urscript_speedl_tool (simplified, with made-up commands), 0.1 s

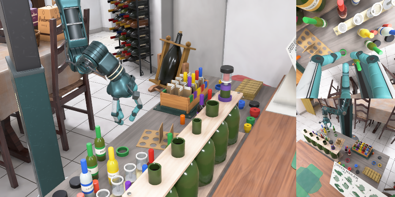R -102 548 967, 0 100 1, -100 0 -5, 29, tips 0 -23 153, 20 11 152, -20 11 152. Base. Camera 751, -2 44 90, 100 4 0

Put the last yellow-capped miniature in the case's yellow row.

speedl(in_tool([0.198, 0.106, 0.000, 0.02, -0.02, 0.20]), a=5)
rq_move(206)
set_thumb([0.000, 0.000, 0.000])
set_index([0.000, 0.000, 0.000])
set_middle([0.000, 0.000, 0.000])
set_base([0.000, 0.000, 0.00])
